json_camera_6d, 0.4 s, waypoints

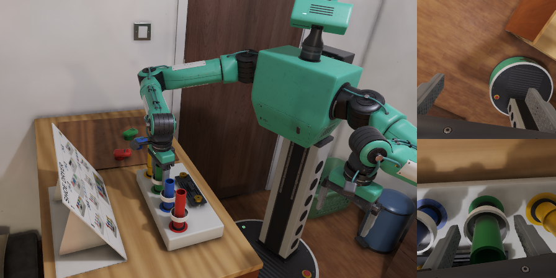R -170 131 1196, -11 86 51, -53 -48 70, 72. L 333 196 854, -10 86 49, -70 -41 58, 110. Base. Camera 833, 11 -86 -49
{"right": {"position": [-0.170, 0.131, 1.196], "rotation": [-0.840, 0.194, -0.507, -0.533, -0.479, 0.698], "gripper": 0.072}, "left": {"position": [0.333, 0.196, 0.854], "rotation": [-0.708, 0.286, -0.646, -0.699, -0.413, 0.583], "gripper": 0.110}, "base": [0.000, 0.000, 0.000]}

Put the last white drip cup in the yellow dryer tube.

{"right": {"position": [-0.164, 0.055, 1.164], "rotation": [-0.839, 0.193, -0.508, -0.532, -0.479, 0.698], "gripper": 0.072}, "left": {"position": [0.333, 0.196, 0.854], "rotation": [-0.708, 0.286, -0.646, -0.699, -0.413, 0.583], "gripper": 0.110}, "base": [0.000, 0.000, 0.000]}
